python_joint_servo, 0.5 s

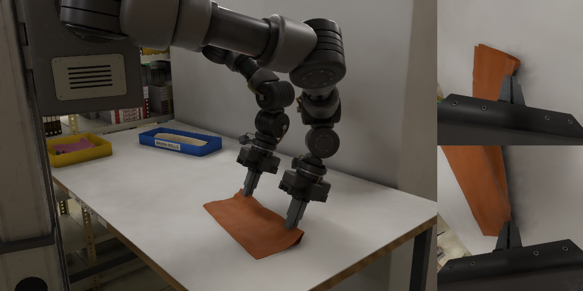R joints 77 2 -124 63 -64 22 -121, 462 -112 33, -38 -3 -92, 92 9 -38, 2. L joints 77 6 -123 72 -60 19 73, 440 108 32, -39 -4 -92, 92 8 -39, 2. Torso joints 858. Base. Camera 22 -938 514, 29 91 -29, 95 -32 -4
right.servo_j([1.340, 0.029, -2.173, 1.100, -1.122, 0.392, -2.118])
right.gripper.move(0.002)
left.servo_j([1.338, 0.106, -2.142, 1.250, -1.048, 0.338, 1.271])
left.gripper.move(0.002)
torso.move(0.858)
base.move(0.000, 0.000, 0.000)

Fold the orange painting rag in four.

right.servo_j([1.322, -0.030, -2.223, 0.962, -1.136, 0.485, -2.183])
right.gripper.move(0.026)
left.servo_j([1.326, 0.071, -2.167, 1.147, -1.057, 0.407, 1.216])
left.gripper.move(0.026)
